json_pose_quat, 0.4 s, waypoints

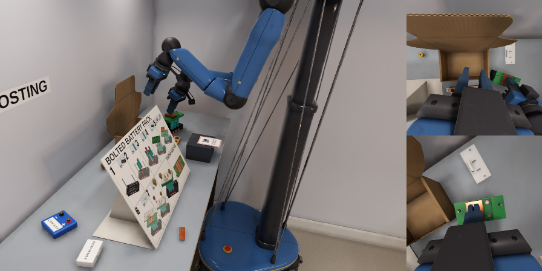R 485 -43 116, 39 -15 -91, -35 -94 0, 2. L 537 119 254, 42 -8 -90, -20 -98 0, 26. Base. Camera 119 1269 652, 13 -89 -44, -98 -19 10
{"right": {"position": [0.485, -0.043, 0.116], "rotation": [0.039, 0.962, -0.171, 0.207], "gripper": 0.002}, "left": {"position": [0.537, 0.119, 0.254], "rotation": [0.021, 0.971, -0.101, 0.217], "gripper": 0.026}, "base": [0.000, 0.000, 0.000]}

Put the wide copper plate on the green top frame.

{"right": {"position": [0.485, -0.043, 0.110], "gripper": 0.000}, "left": {"position": [0.538, 0.119, 0.254], "rotation": [0.022, 0.970, -0.105, 0.218]}, "base": [0.000, 0.001, 0.000]}
